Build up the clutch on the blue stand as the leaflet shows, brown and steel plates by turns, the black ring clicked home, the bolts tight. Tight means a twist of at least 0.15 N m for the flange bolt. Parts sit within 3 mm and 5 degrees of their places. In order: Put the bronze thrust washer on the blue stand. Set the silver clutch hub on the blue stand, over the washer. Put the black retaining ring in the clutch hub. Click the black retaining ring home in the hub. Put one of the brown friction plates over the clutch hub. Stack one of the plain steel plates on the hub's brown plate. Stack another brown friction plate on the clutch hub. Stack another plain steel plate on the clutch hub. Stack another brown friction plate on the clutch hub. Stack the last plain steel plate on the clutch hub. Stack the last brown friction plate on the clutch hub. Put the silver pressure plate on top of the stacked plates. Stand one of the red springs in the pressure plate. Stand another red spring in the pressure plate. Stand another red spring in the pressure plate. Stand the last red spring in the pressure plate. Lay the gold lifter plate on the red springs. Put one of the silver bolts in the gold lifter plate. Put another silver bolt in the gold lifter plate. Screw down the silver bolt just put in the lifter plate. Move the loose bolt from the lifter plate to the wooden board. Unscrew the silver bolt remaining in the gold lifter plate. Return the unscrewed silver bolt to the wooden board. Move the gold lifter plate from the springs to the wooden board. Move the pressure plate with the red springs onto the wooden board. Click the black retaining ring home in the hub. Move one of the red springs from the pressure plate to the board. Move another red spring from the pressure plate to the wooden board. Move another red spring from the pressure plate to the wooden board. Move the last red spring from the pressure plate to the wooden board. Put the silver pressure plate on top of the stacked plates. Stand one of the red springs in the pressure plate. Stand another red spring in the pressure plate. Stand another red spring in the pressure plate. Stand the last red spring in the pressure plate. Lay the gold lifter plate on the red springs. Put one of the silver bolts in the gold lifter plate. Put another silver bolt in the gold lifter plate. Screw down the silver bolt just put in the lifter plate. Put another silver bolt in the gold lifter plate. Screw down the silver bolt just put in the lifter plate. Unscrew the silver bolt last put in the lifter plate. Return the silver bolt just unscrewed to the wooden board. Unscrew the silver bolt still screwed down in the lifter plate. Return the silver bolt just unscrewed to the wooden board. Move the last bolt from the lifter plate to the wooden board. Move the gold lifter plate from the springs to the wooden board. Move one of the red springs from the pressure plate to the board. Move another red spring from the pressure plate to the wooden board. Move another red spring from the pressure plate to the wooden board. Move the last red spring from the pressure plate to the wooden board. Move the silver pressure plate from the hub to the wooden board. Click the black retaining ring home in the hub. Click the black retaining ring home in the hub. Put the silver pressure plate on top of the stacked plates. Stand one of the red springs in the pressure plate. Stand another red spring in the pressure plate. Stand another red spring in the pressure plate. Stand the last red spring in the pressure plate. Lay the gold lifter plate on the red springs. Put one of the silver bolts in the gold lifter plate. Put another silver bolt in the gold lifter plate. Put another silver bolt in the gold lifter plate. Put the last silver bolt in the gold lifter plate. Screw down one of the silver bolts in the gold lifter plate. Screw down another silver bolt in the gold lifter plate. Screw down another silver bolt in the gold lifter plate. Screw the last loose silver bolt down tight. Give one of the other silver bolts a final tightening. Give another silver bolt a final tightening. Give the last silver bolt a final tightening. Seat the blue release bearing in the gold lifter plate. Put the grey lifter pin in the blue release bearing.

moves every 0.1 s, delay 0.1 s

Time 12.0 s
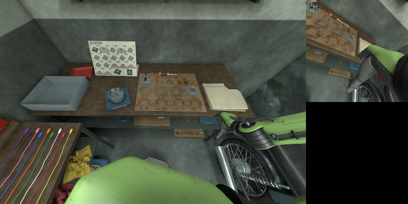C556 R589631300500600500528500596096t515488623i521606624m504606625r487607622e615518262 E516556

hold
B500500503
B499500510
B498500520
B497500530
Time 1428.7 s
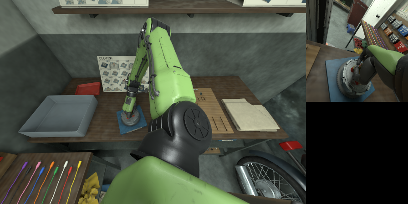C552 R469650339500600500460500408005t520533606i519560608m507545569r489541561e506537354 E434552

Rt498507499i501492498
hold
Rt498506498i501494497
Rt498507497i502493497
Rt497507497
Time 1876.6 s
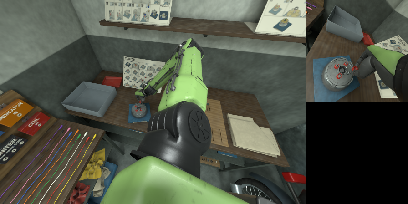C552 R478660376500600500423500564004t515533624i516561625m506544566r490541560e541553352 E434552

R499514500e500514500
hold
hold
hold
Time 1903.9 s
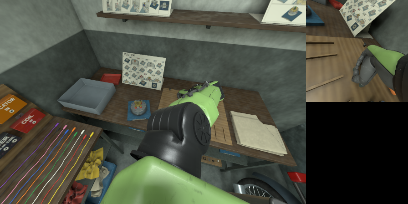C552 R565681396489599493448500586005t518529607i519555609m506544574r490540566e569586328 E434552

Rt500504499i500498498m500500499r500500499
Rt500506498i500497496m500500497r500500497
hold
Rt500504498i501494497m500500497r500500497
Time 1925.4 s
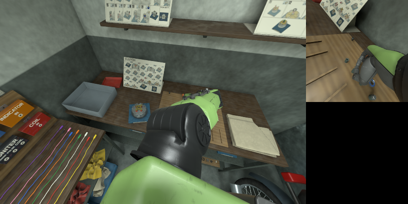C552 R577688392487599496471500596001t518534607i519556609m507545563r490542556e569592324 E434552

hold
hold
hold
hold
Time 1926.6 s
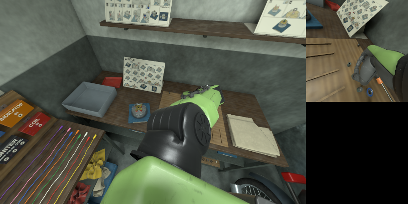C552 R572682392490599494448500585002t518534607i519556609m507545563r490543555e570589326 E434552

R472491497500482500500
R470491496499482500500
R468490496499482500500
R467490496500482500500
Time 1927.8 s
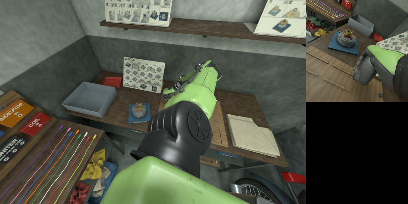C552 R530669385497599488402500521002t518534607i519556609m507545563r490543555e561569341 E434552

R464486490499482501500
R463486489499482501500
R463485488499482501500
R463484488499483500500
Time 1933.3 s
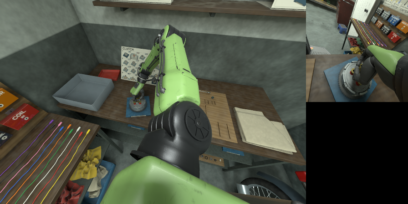C552 R478646366508599489423499436002t518533606i519555608m507545565r490542558e520543355 E434552

R499504500e500505500
R499504500e500505500
R500504499e500506500
R500503500e501505500
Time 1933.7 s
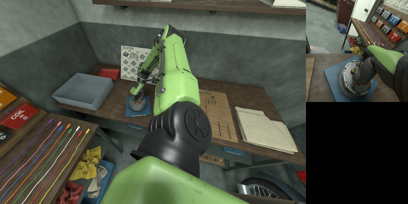C552 R478645366508599489423499436002t518533606i519555608m507545565r490542558e520543355 E434552

R500503500e501504500
R500503500e500504500
R500503499e500503500
Re500503500
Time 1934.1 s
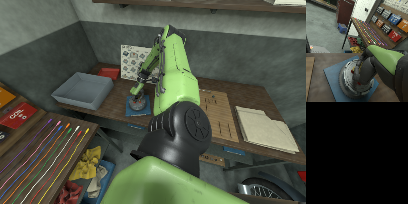C552 R478645366508599489423499436002t518533606i519555608m507545565r490542558e520543355 E434552

hold
hold
R500500500
R500501500i501496498
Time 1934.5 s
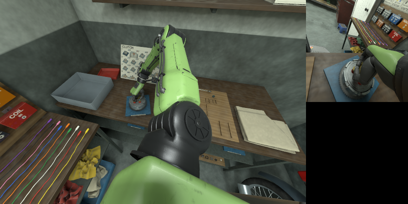C552 R478645366508599489423499436002t518533606i519555608m507545565r490542558e520543355 E434552

Rt500501500i500499500
Rt500499500i500501500
Rt500497500i500502500
R499500500t500496500i500504500
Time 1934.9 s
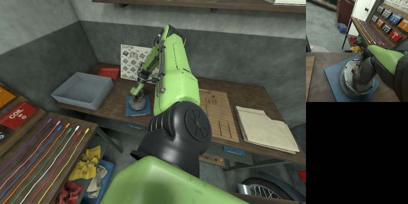C552 R478646366508599489423499436003t518532607i519556608m507545565r490542558e520543355 E434552

Rt500495502i499505500
Rt500498500i499507500m500499504r500499504
Rt500501500m500500506r500499505
Rt500502499m500499507r500499506
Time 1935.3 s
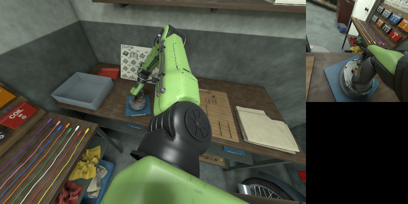C552 R478646366508599489423499437010t517528607i518562608m507544567r490541560e520543355 E434552

Rm500500505r500499505
hold
Rm500500502
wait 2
R500493500497499501500
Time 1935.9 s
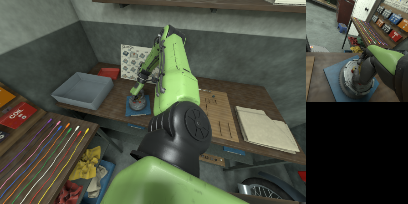C552 R478646366508599489423499436009t517530607i518564608m507543574r490540566e520543355 E434552

R500486501495498501500
R500485501494497501500
R500486500495497500500
R499490500497498500500
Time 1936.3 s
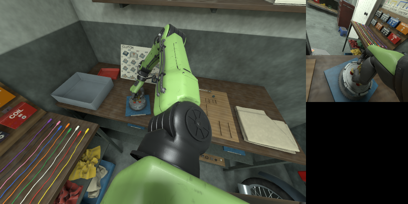C552 R478641366507598483425494435009t517530607i518564608m507543574r490540566e520542355 E434552

R500493500498499500500
hold
R500499500
hold
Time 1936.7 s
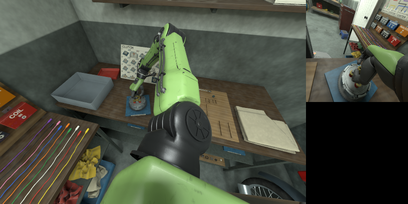C552 R478638366507598480426492433009t517530607i518564608m507543574r490540566e520542355 E434552

hold
B501500497
B502500488
B504500475
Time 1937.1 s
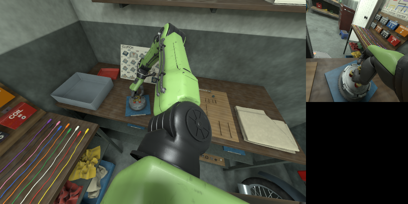C552 R478638366507598480426492433009t517530607i518564608m507543574r490540566e520542355 E434552

B506500461
R502500501 B508500450
B510499440
B511499432
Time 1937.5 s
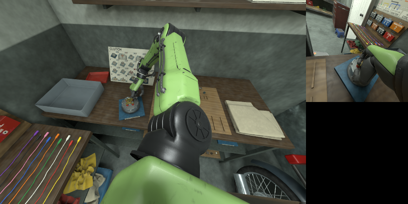C552 R478638366507598480426492433009t517530607i518564608m507543574r490540566e517542355 E434552

B512499428
R501500500 B512499426
B512499425
B512499427
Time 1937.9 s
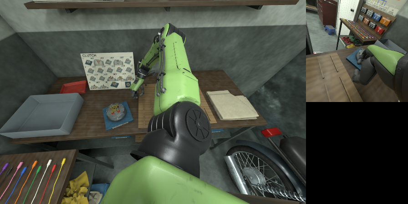C552 R479638366507598480426492433009t517530607i518564608m507543574r490540566e517542355 E434552

B511499432
R499500499 B510499440
B508499449
B507500460
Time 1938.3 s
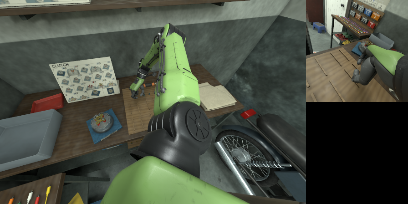C552 R478638366507598480426492433009t517530607i518564608m507543574r490540566e518542355 E434552

B505500472
B502500485
R498499499
hold
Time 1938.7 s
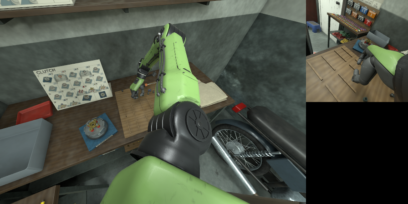C552 R478638366507598480426492433009t517530607i518564608m507543574r490540566e520542355 E434552

R499500499
hold
hold
hold
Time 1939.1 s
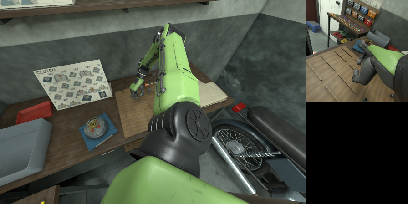C552 R478638366507598480426492433009t517530607i518564608m507543574r490540566e520542355 E434552

R502501503500504500500t500498500i500502500
R503503506500509499500
R505505510501513499500
R505506513501515499500
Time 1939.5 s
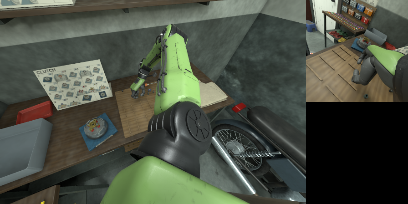C552 R479639368506598480420493440012t518528607i518566608m507543574r490540566e522543355 E434552

R506507515501517499500
R506507515501518498500
R506507515500518498500
R506507515500518499500
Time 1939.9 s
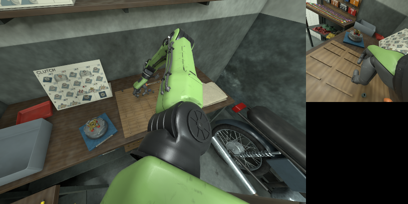C552 R481642374503598479407495462012t518528607i518566608m507543574r490540566e529546355 E434552

R506508515500517499500
R506508515500517498500
R505508515500518498500
R506508515500518499500
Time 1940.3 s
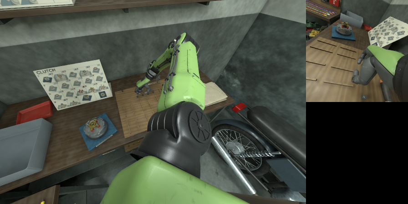C552 R484645381500598478401498488012t518528607i518566608m507543574r490540566e535549354 E434552

R506507515500517499500
R506508515500517498500
R506508515500518498500
R507507515500518498500
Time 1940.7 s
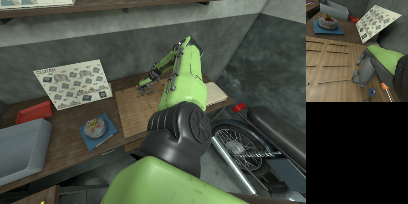C552 R487649387497598479401500515012t518528607i518566608m507543574r490540566e539552353 E434552

R507507515500518499500
R507507515500518499500
R507506514499518498500
R507506514499517498500
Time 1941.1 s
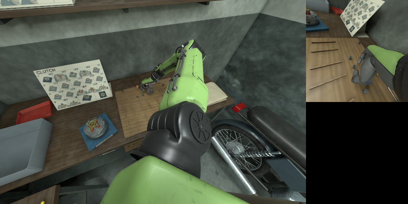C552 R489651394493598479409502541012t518528607i518566608m507543574r490540566e542554352 E434552

R507505512500516499500
R506504511500514499500
R504503508500510499500
R503503505500507499500
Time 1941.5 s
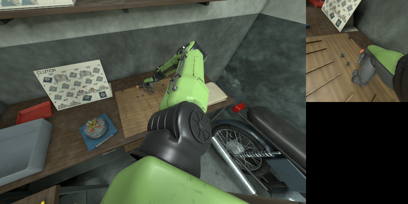C552 R492654399490597480420504561012t518528607i518566608m507543574r490540566e543555351 E434552

R502502504500505499500
R501501502500503500500
hold
hold
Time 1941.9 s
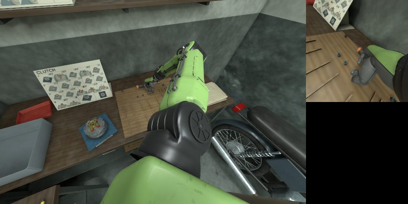C552 R493654400489597481425505566012t518528607i518566608m507543574r490540566e543555351 E434552

hold
R499502500
R499506500e499506500
R500510500e499510500
R500510500e499509500
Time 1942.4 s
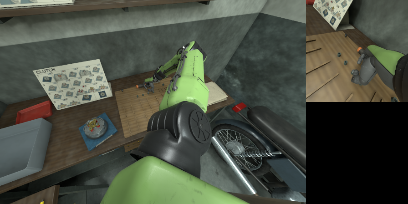C552 R493654400489597481425505565012t518528607i518566608m507543574r490540566e544555351 E434552

hold
hold
hold
hold
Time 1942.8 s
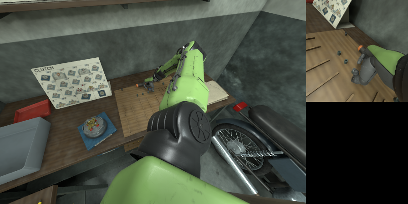C552 R493654400489597480425505565012t518528607i518566608m507543574r490540566e543555351 E434552

hold
hold
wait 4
R500504499501503499500
R500508498502506499500
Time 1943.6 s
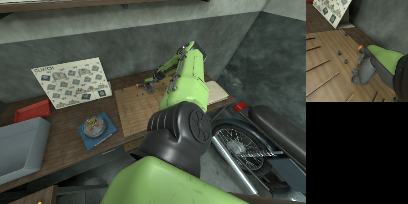C552 R493654401489598481425505566012t518528607i518566608m507543574r490540566e543555351 E434552

R500509498503508499500
R500508499504508499500
R501506500504507498500
R500504500503505499500
